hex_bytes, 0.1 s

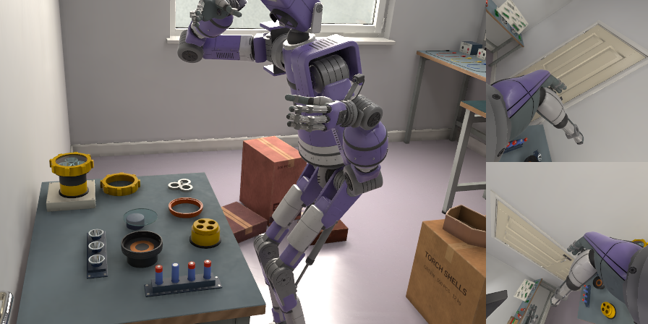R -58 214 1512, 31 14 -94, -95 3 -31, 96, tips 15 -12 123, 21 106 124, 4 106 125, -13 107 122. L 131 349 1137, -99 -12 1, 1 3 100, 96, tips 15 12 123, 21 -106 124, 4 -106 125, -13 -107 122. Base. Camera 794, 2 40 92, 100 -6 0

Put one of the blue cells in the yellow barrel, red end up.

80080080080080080000080080080080080080080080080080080080080080080080080080000080080080080080080080080080080080080082584D811
